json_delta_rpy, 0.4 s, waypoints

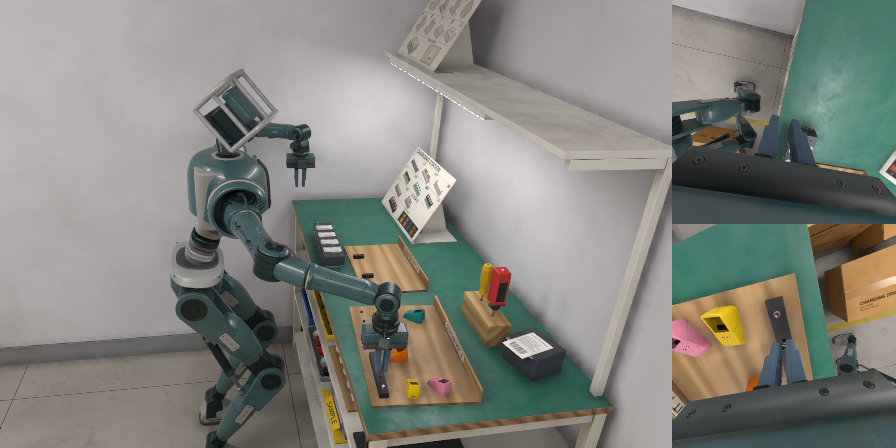R 382 -663 57, 0 0 -100, -99 10 0, 8. L 318 329 181, 0 0 -100, 100 -3 0, 16. Base. Camera -18 -1766 997, 21 88 -42, 98 -21 5

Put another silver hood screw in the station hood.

{"right": {"position": {"x": -1.8, "y": 144.3, "z": 18.0}, "rotation": {"roll": -0.1, "pitch": 0.1, "yaw": 0.5}, "grip": 0.05}, "left": {"position": {"x": -0.1, "y": 0.1, "z": -0.1}}, "base": {"forward": -0.1, "left": 0.0, "turn_left": 0.0}}
